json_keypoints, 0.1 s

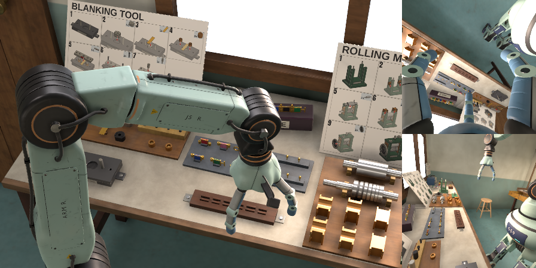R 167 -305 1100, 0 0 -100, 3 100 0, 129, tips 0 -72 147, 63 36 147, -63 36 147. Camera -641 -396 2171, 67 16 -73, 18 -98 -5
{"arm": {"points": [167.0, -305.1, 1220.2, 164.7, -379.4, 1100.2, 169.0, -230.9, 1100.2], "thumb": [0.0, -72.3, 147.1], "index": [62.7, 36.1, 147.3], "middle": [-62.6, 36.1, 147.3]}}

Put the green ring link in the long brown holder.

{"arm": {"points": [188.5, -300.6, 1209.2, 180.0, -367.3, 1089.2, 196.7, -233.9, 1089.2], "thumb": [0.0, -65.3, 146.1], "index": [53.7, 31.1, 146.3], "middle": [-53.6, 31.1, 146.3]}}
